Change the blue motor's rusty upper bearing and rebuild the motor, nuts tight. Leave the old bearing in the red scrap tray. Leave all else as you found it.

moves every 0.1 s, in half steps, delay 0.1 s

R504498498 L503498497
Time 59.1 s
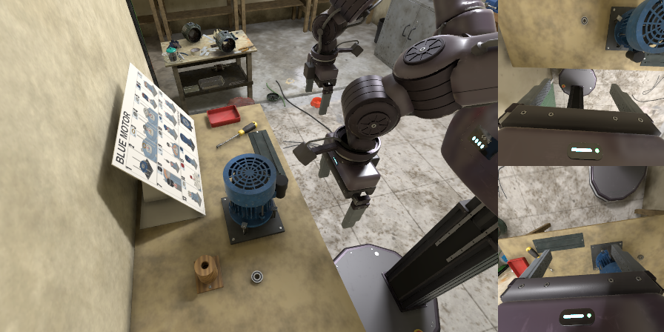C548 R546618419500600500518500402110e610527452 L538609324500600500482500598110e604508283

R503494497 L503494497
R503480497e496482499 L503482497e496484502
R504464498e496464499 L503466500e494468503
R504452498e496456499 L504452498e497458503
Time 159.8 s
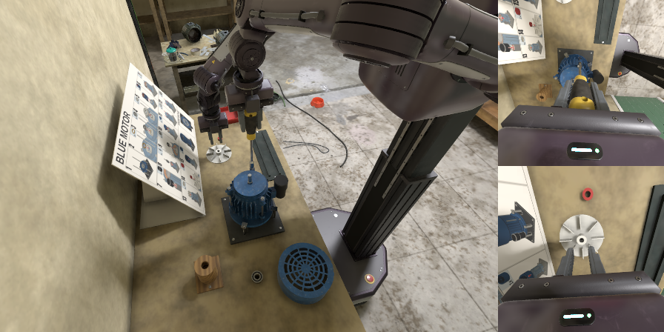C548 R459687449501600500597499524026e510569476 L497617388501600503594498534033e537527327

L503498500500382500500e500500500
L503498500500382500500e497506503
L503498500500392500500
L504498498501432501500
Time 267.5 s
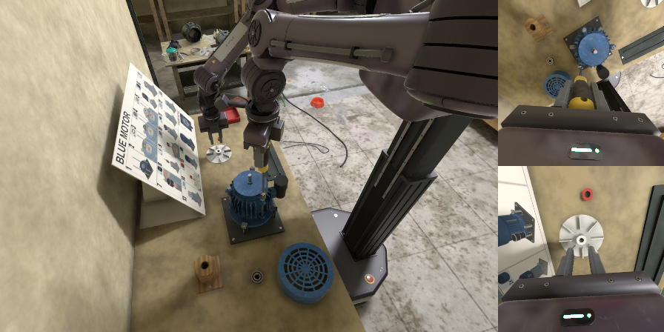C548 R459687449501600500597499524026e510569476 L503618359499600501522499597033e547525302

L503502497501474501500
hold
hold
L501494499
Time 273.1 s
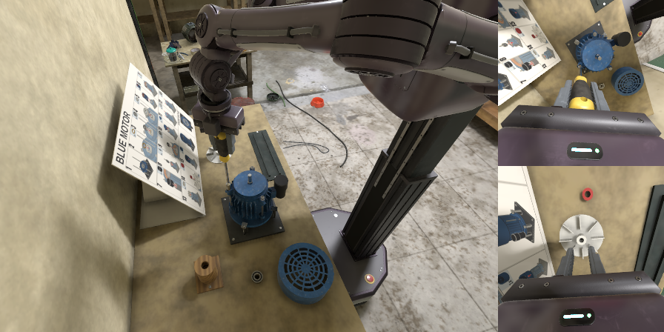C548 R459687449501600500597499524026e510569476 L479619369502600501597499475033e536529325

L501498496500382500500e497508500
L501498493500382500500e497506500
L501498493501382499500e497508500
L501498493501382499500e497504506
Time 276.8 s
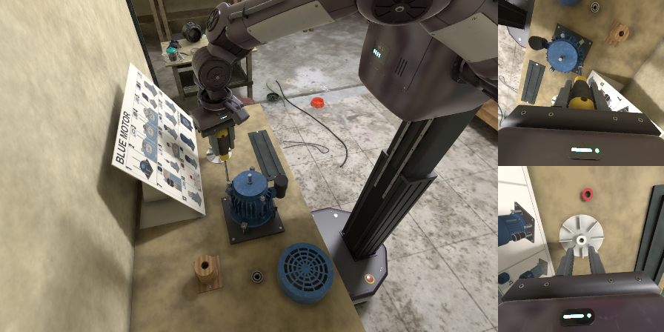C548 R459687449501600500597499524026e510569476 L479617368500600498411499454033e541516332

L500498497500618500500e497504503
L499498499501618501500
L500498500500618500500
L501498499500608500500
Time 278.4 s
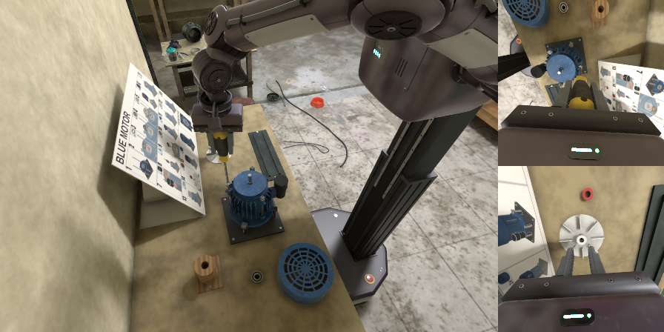C548 R459687449501600500597499524026e510569476 L478619367499600498400499491033e540519329

L510502501501382501500
L507502501501382501500e487530496
L507502501501382499500
L506502503501382499500e490526502
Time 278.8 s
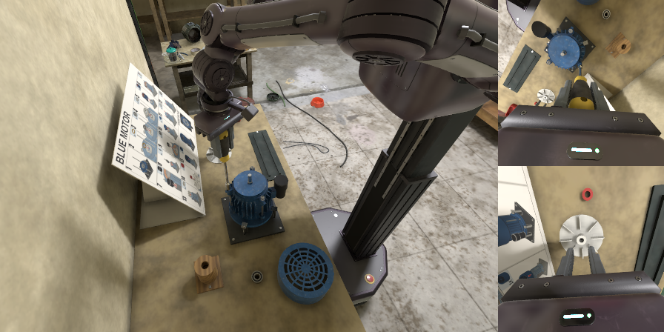C548 R459687449500600500597499524026e510569476 L479619368500600498445498417033e537525326

L506502503500382500500e495514506
L504502504501382501500e496506507
L503502503501382501500e495508506
L502502504501382501500e495510506
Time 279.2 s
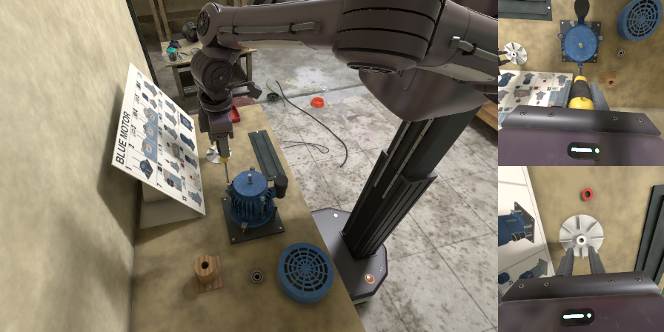C548 R459687449501600500597499524026e510569476 L480619368502600499531498405033e536528326

L500502503500382500500e497508506
L500502503501382501500e496508504
L499502501501382501500e497508500
L500502500501384501500e497506500
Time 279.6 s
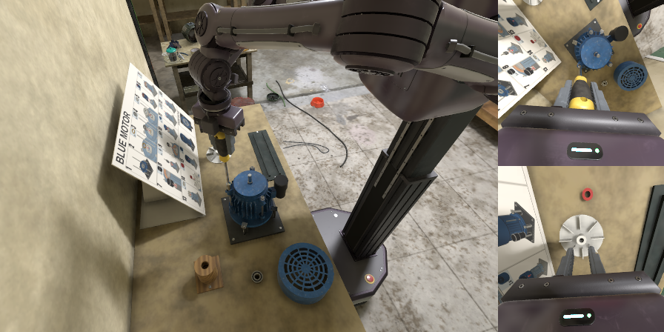C548 R459687449501600500597499524026e510569476 L479619369502600500594498465033e536529326

L499504499501384501500e496510499
L499504499499382501500e497510500
L500504497499382501500e499508499
L498504496501382501500e497510497
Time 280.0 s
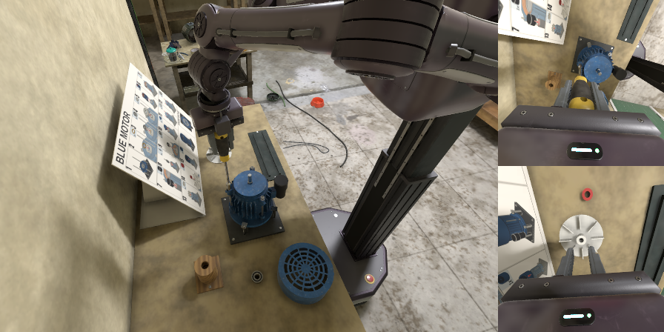C548 R459687449500600500597499524026e510569476 L478619369501600501586498550033e536529325

L500504494501382501500e498508496
L500504494500382500500e499504501
L503504494500382500500e497508500
L503502494499390501500
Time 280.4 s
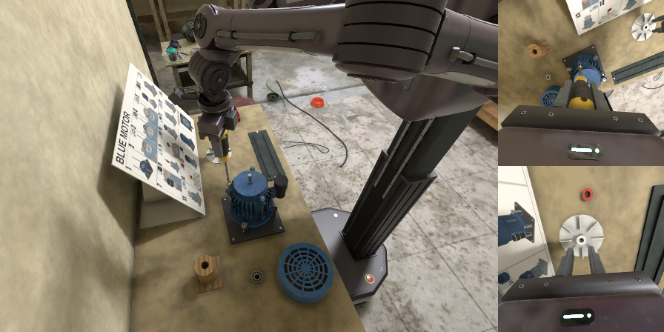C548 R459687449500600500597499524026e510569476 L478619369500600502526498597033e536530324

L504498496499432501500
L504494496500484500500
L504490498501546501500
L506490503501594501500e503474517
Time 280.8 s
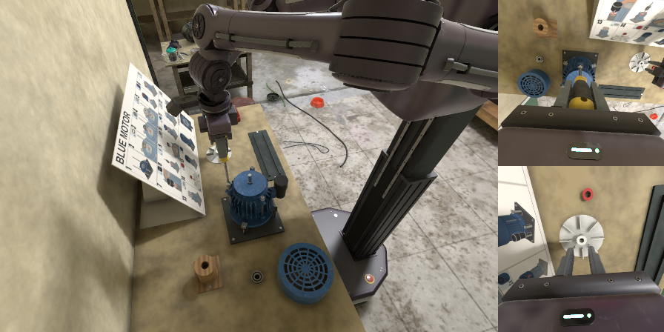C548 R459687449501600500597499524026e510569476 L478618368499600501480499598033e536532322

L506492503500614500500e504470525
L506494503500618500500e501480525
L506498503500618500500
L506500500500616500500
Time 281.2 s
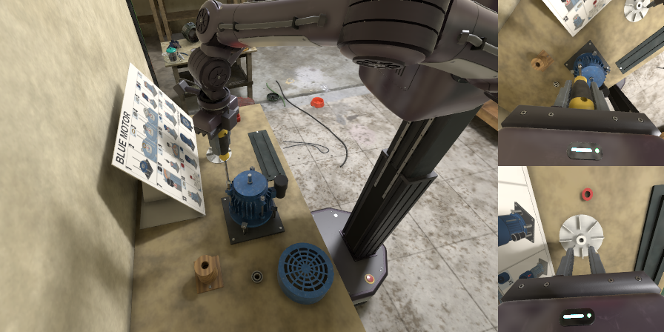C548 R459687449500600500597499524026e510569476 L478617369500600502552498585033e537526325

L506498500500616500500
L508498500500618500500e508472529
L508496497501618501500
L508496497501618501500
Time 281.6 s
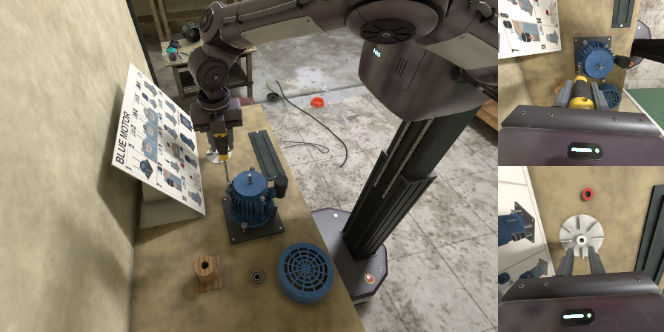C548 R459687449501600500597499524026e510569476 L478617369502600501599498513033e539520329

L508498497500616500500e502492521
L507498496499616501500e496504510
L505498494500618500500e496508504
L505500494500618500500e496508504
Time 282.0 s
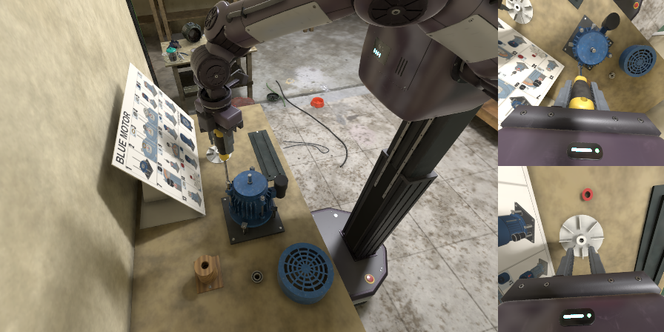C548 R459687449501600500597499524026e510569476 L479617369502600500573498431033e540517332

L505500494500618500500e499502507
L504496496500618500500e499498507
L503496494500618500500e497502506
L503498494500616500500e496506502
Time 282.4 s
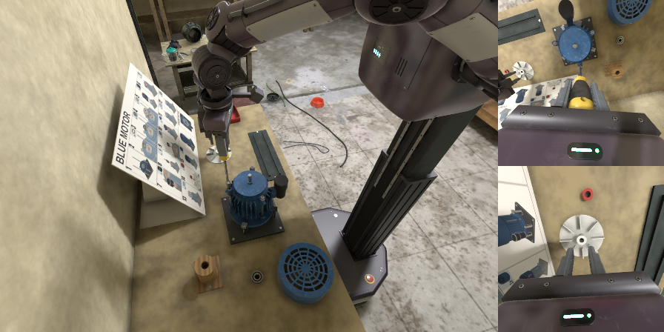C548 R459687449501600500597499524026e510569476 L480617368501600498480498402033e541516332

L501500493500616500500e497506500
L500498494501618499500e500500506
L500498497501618499500e500500506
L501496499501618501500e497504500
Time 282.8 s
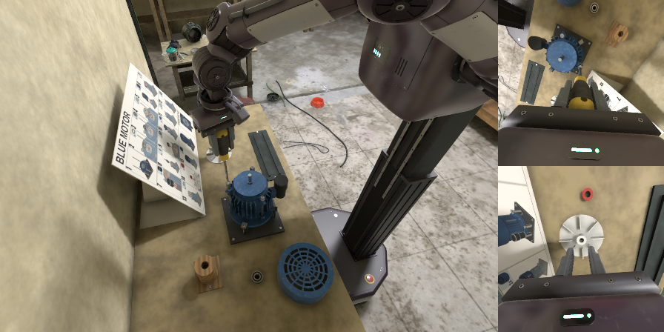C548 R459687449501600500597499524026e510569476 L479617367500600498411499454033e541516332

L501498499501618501500e497506500
L499498499500618500500e499500510
L500498500500618500500
L500498500500610500500
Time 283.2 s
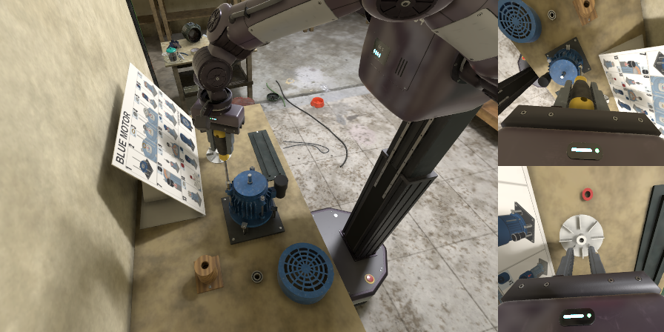C548 R459687449501600500597499524026e510569476 L478617367498600499408499540033e542515331

L501504499500568500500
L504512498500524500500
hold
L503502497
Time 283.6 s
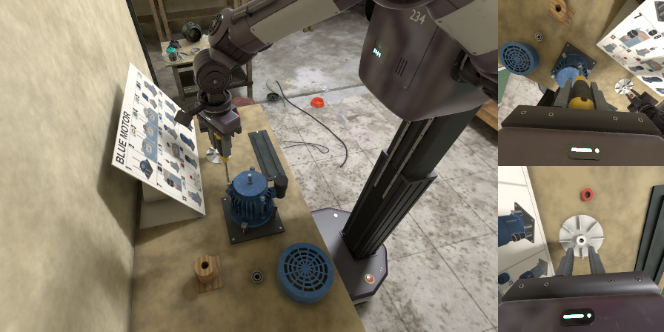C548 R459687449501600500597499524026e510569476 L478619368498600500433499574033e542512334

hold
hold
L506502497500450500500
L506502497500400500500e479542472
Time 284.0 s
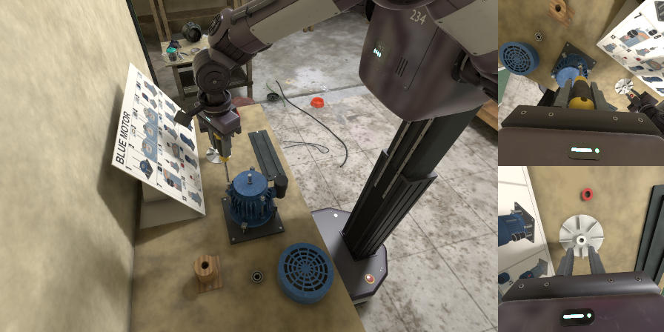C548 R459687449501600500597499524026e510569476 L478619368498600500430499571033e542513335

L507502496500382500500
L508502494500380500500
L508502497500380500500
L508502500500380500500
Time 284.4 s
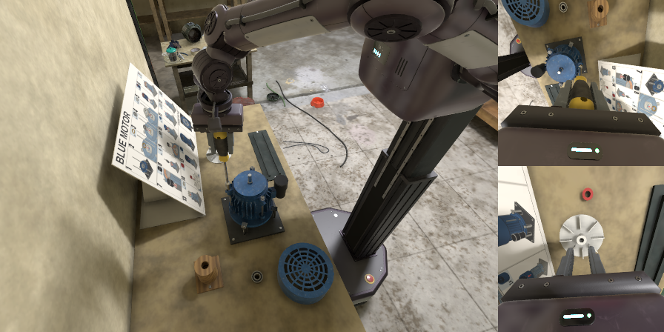C548 R459687449501600500597499524026e510569476 L478619367499600498400499491033e539519329

L510502501500380500500
L509502503501382501500e489530495
L507502501501382501500e490528496
L506502503501382501500e492524500
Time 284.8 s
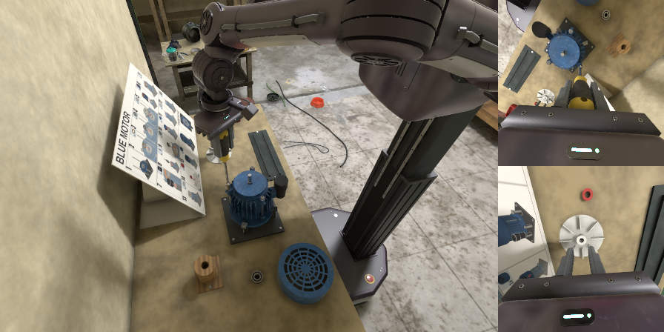C548 R459687449500600500597499524026e510569476 L480618368500600497445498417033e537526326

L503502503501382501500e495512506
L503502503501382501500e497502509
L502502504501382501500e497504506
L502502504501382501500e496510504
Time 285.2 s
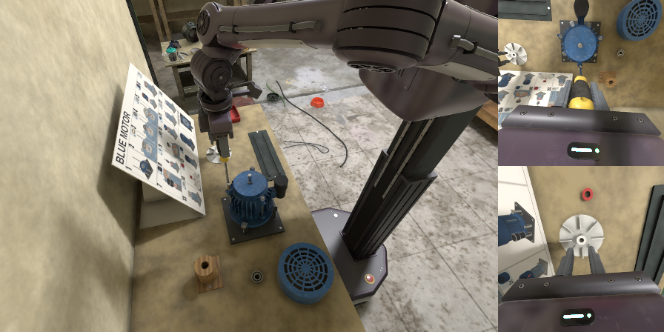C548 R459687449500600500597499524026e510569476 L480618368502600499530498405033e536527326

L500502503501382501500e496508504
L499502501501382501500e496506504
L500502500500382500500e496512502
L500502500499382501500e496512502
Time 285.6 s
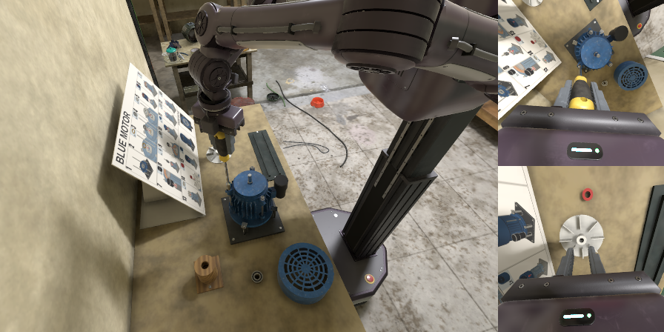C548 R459687449500600500597499524026e510569476 L479618369502600500589498454033e536528326

L499502499499382501500e497510500
L500502497501382501500e497506500
L498502496501380501500e499506499
L500502494500380500500e497508500
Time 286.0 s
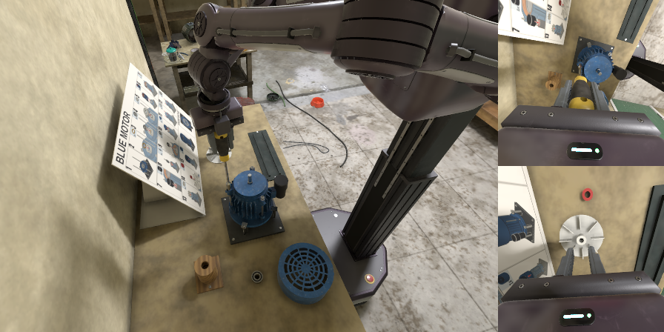C548 R459687449501600500597499524026e510569476 L478618369501600502592498540033e536529325

L501502496500382500500e497508500
L501504496500382500500e499504501
L503504494500382500500
L504502496500390500500e496520496
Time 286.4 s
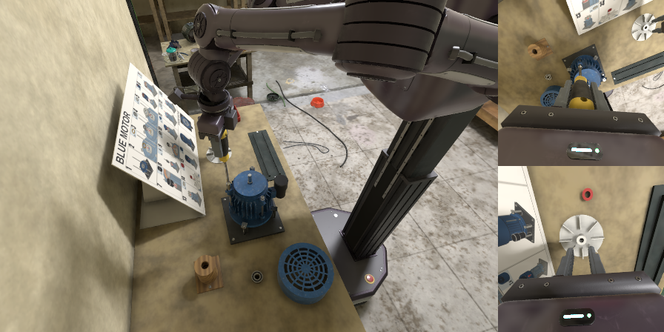C548 R459687449501600500597499524026e510569476 L478618369499600502515499599033e536529324

L504498496500432500500
L504494498500484500500
L504490498501546501500
L504490501501594501500
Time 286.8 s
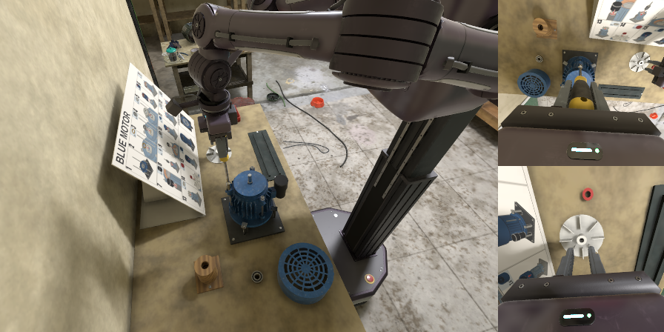C548 R459687449501600500597499524026e510569476 L477618368499600501481499598033e536531323

L506494503500612500500e503474523
L506496503500616500500
L506496503500618500500
L507498501500618500500
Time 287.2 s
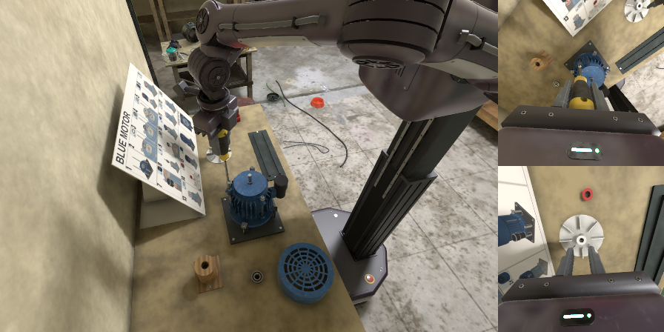C548 R459687449500600500597500524026e510569476 L478617369500600502552498586033e537526325

L507498498499618501500
L507498498500618500500
L508498500500616500500e508474529
L508498500501616501500
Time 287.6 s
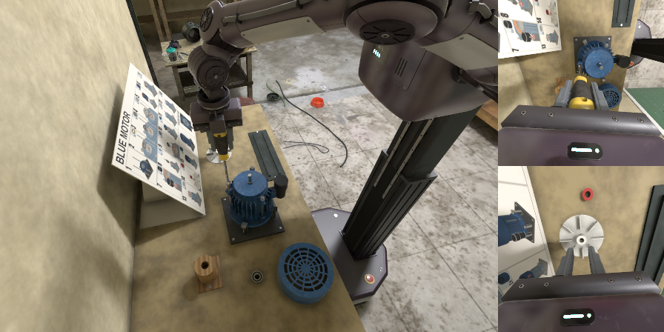C548 R459687449501600500597499524026e510569476 L479617369502600501600498502033e539520329

L507496496500618500500e505486521
L507496496500618500500e499498513
L505498494500616500500e497504506
L505498494500618500500e497506503
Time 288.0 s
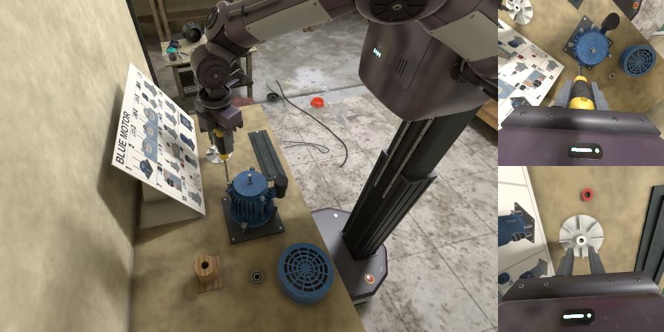C548 R459687449501600500597499524026e510569476 L479617369502600500572498431033e541516333

L505498494500618500500e496508502
L505498494500618500500e496506502
L503498494500618500500e497504503
L501498493500618500500e497504503
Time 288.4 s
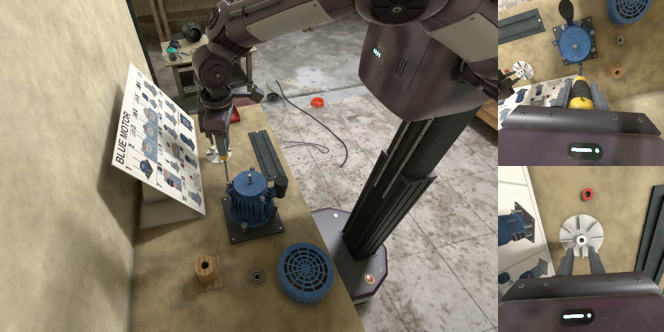C548 R459687449501600500597499524026e510569476 L480617368501600498480498402033e541516332

L501498493501616499500e499504501
L501498496501618499500e499502504
L500498497500618500500e499502504
L500498497501618501500e497502503
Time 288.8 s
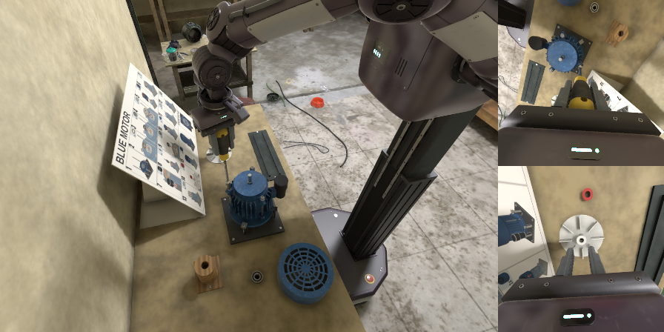C548 R459687449501600500597499524026e510569476 L479617367500600498411499454033e541515332

L501498499500618500500e497504503
L500498500500618500500
L500498500500618500500e502492518
L500498500500608500500
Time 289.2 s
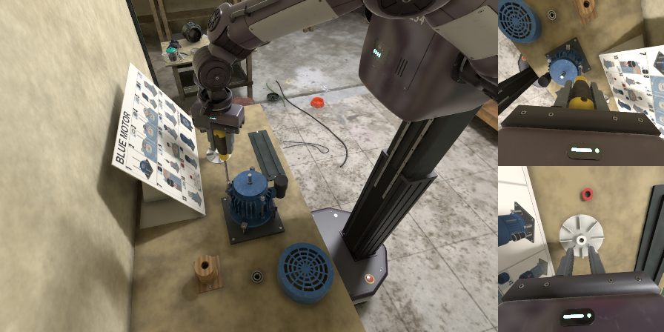C548 R459687449501600500597499524026e510569476 L478617368498600499405499530033e542514332

L501506499500568500500
L504512498
hold
hold
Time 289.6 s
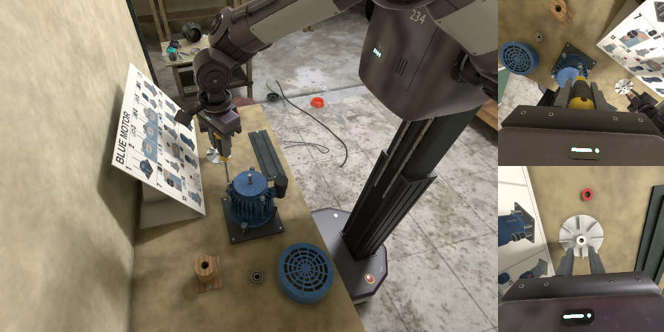C548 R459687449501600500597499524026e510569476 L478618368498600500433499574033e542513334

L504502496500450500500
L506502497500400500500e482538475
L508502497500382500500
L507502496501382501500
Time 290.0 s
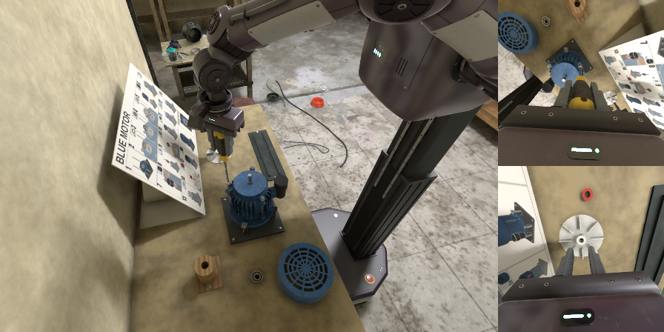C548 R459687449501600500597499524026e510569476 L478618368498600499406499535033e541516332

L508502497501382501500
L508502500501380501500
L507502501501380499500
L507502501503380500500
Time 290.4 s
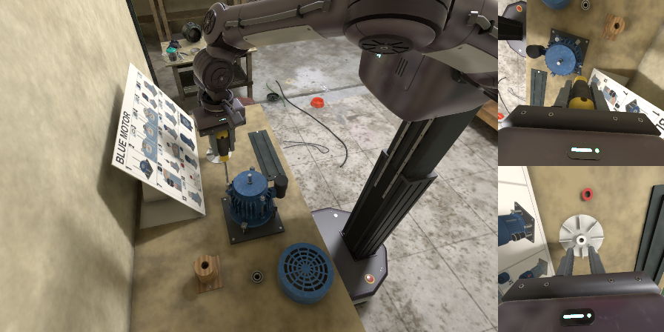C548 R459687449501600500597499524026e510569476 L479618367499600497414498449033e538522327

L507502501501382501500e489528497
L506502503500382500500e492516509
L506502503500382500500e495512509
L504502504500382500500e497508506
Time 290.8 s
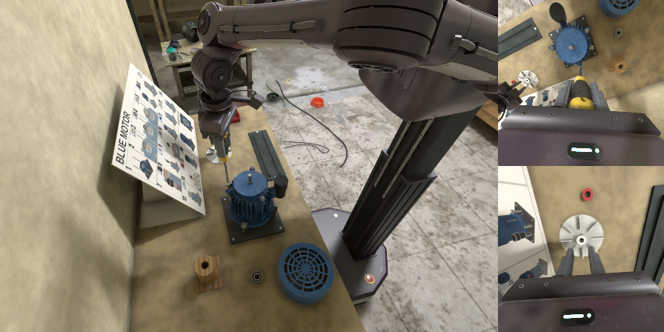C548 R459687449501600500597499524026e510569476 L480618368501600498486498401033e537527326

L503502503501380501500e496506507
L503502503501380501500e495508506
L500502503501382501500e496508504
L499502501500382500500e496508507
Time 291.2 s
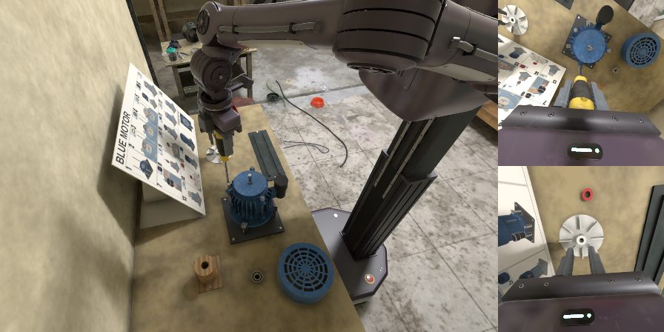C548 R459687449500600500597499524026e510569476 L480618369502600499569498427033e536528326

L499502501500382500500e496510504
L500504500501382501500e497508500
L499504499501382501500e499508499
L499502499501382501500e496512499
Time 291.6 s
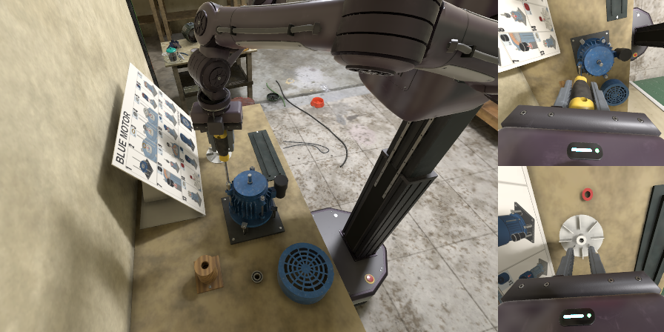C548 R459687449501600500597499524026e510569476 L479618369502600501600498497033e536528325

L499504499500382500500e497508500
L498504496500382500500e497508500
L501504496499382501500e497512497
L503504494500380503500e499504499
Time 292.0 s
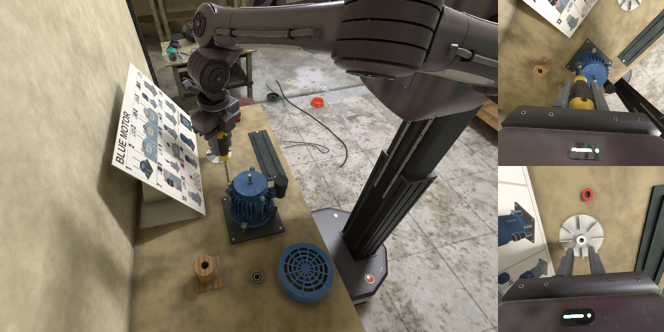C548 R459687449501600500597499524026e510569476 L478618369500600502557498582033e536529325

L501504493501380501500
L501502493501390501500e494522495
L503498494500432500500
L503494497500484500500
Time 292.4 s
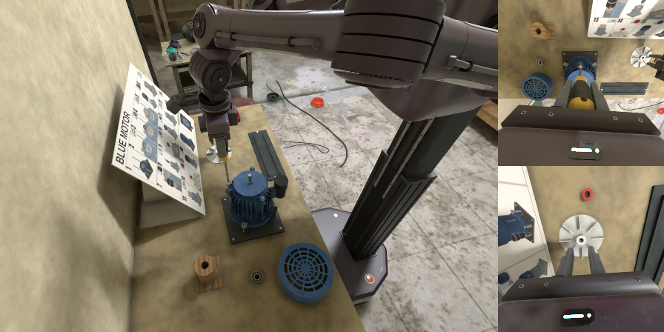C548 R459687449501600500597499524026e510569476 L478618368499600501478499598033e536531323

L504492501500544500500
L506490503501594501500e503476517
L506492503501614501500e505470521
L506494503500616500500e502478524
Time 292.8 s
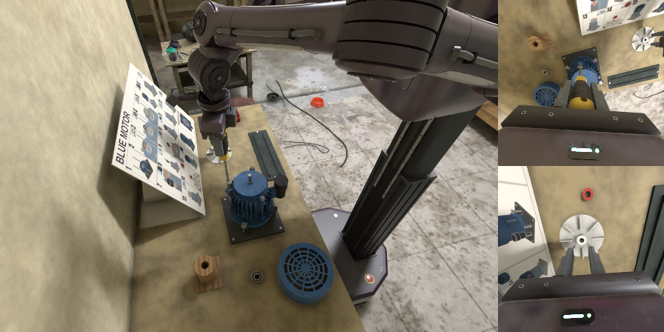C548 R459687449501600500597499524026e510569476 L478617369499600502521498598033e537529323

L507498501500618500500
L506498500500618500500
L506498500500618500500
L508498500500616500500
